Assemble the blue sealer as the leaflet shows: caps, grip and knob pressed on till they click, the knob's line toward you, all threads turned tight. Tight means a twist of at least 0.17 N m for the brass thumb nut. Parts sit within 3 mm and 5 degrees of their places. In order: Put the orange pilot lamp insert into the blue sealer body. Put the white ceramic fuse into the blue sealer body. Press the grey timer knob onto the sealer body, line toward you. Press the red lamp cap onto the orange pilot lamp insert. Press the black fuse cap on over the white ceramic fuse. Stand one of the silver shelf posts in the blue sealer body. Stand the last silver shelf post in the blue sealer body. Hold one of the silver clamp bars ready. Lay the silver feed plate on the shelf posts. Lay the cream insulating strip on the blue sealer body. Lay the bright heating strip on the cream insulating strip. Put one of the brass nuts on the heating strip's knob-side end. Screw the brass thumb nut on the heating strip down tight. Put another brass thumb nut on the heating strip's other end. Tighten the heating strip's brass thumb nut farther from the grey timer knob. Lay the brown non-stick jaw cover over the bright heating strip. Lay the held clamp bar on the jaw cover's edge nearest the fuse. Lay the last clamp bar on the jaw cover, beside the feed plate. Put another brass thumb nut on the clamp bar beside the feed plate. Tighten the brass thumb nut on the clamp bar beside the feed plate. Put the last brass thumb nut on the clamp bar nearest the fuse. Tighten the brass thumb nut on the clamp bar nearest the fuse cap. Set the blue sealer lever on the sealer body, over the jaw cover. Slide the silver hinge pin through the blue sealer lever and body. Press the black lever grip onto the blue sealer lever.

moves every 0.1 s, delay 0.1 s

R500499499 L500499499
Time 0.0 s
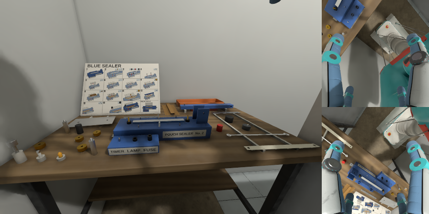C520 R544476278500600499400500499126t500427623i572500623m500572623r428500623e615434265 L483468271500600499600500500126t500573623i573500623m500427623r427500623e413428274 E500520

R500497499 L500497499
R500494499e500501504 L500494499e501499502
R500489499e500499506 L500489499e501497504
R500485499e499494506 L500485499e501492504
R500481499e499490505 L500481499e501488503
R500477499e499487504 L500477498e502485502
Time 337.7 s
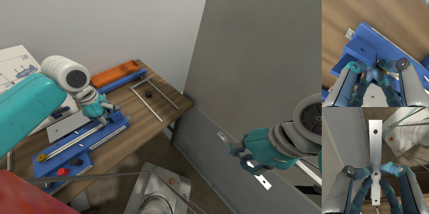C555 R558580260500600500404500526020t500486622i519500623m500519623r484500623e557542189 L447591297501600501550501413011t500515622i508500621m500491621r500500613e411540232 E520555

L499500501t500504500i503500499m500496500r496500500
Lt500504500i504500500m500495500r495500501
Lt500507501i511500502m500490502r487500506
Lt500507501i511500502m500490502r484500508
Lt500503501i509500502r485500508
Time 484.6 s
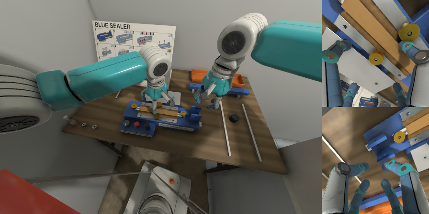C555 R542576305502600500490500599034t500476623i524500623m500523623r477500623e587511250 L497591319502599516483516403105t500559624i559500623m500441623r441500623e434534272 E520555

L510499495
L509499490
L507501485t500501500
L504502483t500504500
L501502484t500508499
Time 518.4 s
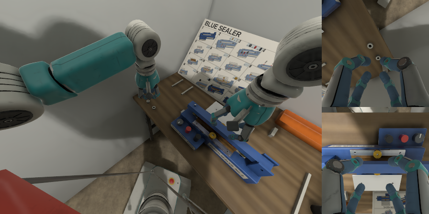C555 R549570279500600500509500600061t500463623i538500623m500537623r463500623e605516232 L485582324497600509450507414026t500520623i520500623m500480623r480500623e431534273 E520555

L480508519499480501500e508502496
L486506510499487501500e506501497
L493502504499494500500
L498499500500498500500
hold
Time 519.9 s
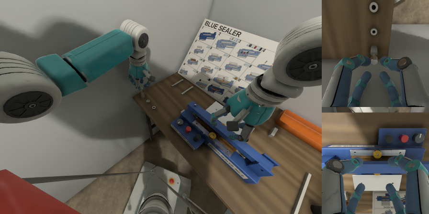C555 R549570279500600500509500600061t500463623i538500623m500537623r463500623e605516232 L476586340493599508491507401026t500520623i520500623m500480623r480500623e437532277 E520555

hold
hold
hold
L499499500
hold
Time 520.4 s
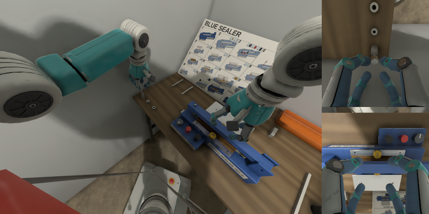C555 R549570279500600500509500600061t500463623i538500623m500537623r463500623e605516233 L476586340493599508491508401026t500520623i520500623m500480623r480500623e437532277 E520555

hold
hold
L500503501
L499509503
L499513503
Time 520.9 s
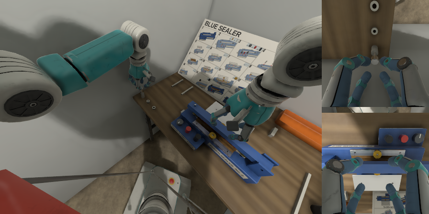C555 R549570279500600500509500600061t500463623i538500623m500537623r463500623e605516233 L476588341493599508491508401026t500520623i520500623m500480623r480500623e437531277 E520555

L499514502
L499512501
L499508500
L500504499
hold
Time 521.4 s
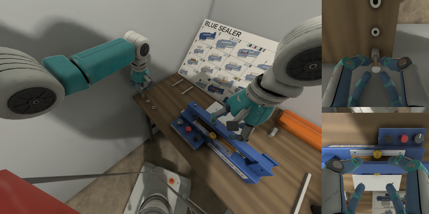C555 R549570279500600500509500600061t500463623i538500623m500537623r463500623e605516233 L476594342493599508491507401026t500520623i520500623m500480623r480500623e439531278 E520555

hold
hold
Lt500494499i496500500m500504500r504500500
Lt500494499
Lt500495500i495500500m500505500r504500500
Lt500496500i495500500m500505500r504500500
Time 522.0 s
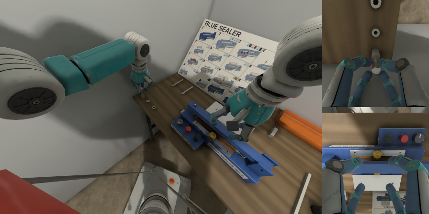C555 R549570279500600500509500600061t500463623i538500623m500537623r463500623e605516233 L476594342493599508491508401017t500515623i516500623m500484623r483500623e439531278 E520555

Lt500496500i495500500m500505500r504500500
Lt500496500i495500500m500505500r505500500
Lt500501500i495500500m500501500r503500500
Lt500499499i498500499m500503498r502500499
Lt500492496i489500494m500513493r511500494
Lt500485491i481500487m500521487r520500487
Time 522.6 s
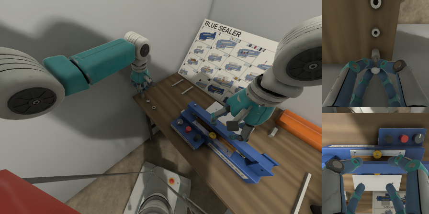C555 R549570279500600500509500600061t500463623i538500623m500537623r463500623e605516233 L476594342493599508491508401013t500513623i512500624m500486624r486500624e439531278 E520555

Lt500482489i476500483m500526483r525500483
hold
hold
hold
R496502490 L500490499
R493507481 L501481498
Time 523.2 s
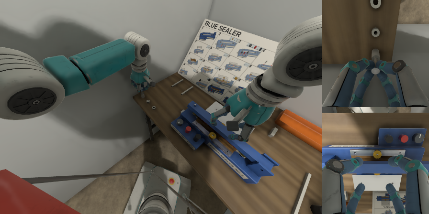C555 R549571278500600500509500600061t500463623i538500623m500537623r463500623e605516232 L476593342493599508491508401010t500511622i511500622m500488623r488500622e439531278 E520555

R491513474 L500476496500499499500
R490517472 L500476493499499499500
R491517476 L497479484498500499500
R493514483 L495482474497500498500
R496507491 L491487461497500497500
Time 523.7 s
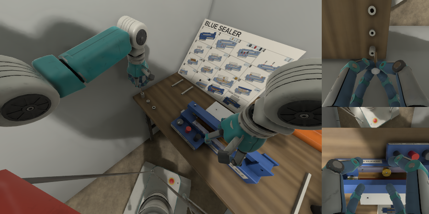C555 R545578266500600500509500600061t500463623i538500623m500537623r463500623e605521225 L476583337495600507491506401010t500511622i511500622m500488623r488500622e436532276 E520555

L488491452497500497500
R500499499 L488494450497500498500
L489496455497499498500
L492497465497499498500
L494498475
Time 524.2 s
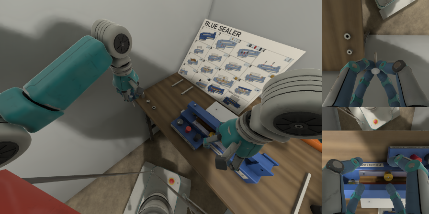C555 R544580265500600500509500600061t500463623i538500623m500537623r463500623e604522224 L470580311500600501492501400009t500511622i511500622m500488623r488500622e426540255 E520555

L497498486
L499499495499500500500
hold
hold
hold
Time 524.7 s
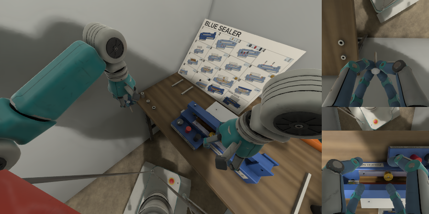C555 R544580265500600500509500600061t500463623i538500623m500537623r463500623e604522224 L469580308500600500492500400009t500511622i511500622m500488623r488500622e425541252 E520555

R498498500501499500500
R494498503502498500500e491509495
R490497505503497501500e481519485
R490496505503497501500e473526476
R495496504e467528471
R501498500500501500500e464527468
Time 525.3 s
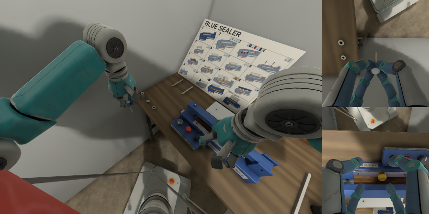C555 R541579267498600504505496600061t500463623i538500623m500537623r463500623e597529218 L469580308500600500492500400009t500511622i511500622m500488623r488500622e425541252 E520555

R507501496498502499500e465522469
R509502493497502498500e471515474
R508502492497502498500e480509482
R504501495e490504491
hold
